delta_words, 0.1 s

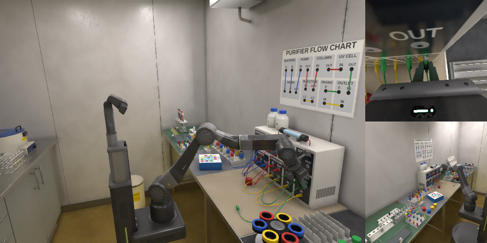R 551 563 936, 47 87 13, 27 0 -96, 13. Base. Camera 683, -1 23 97, 100 4 0

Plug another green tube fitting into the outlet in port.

R right 12 away 4 tipright 2 close 13 B500500500
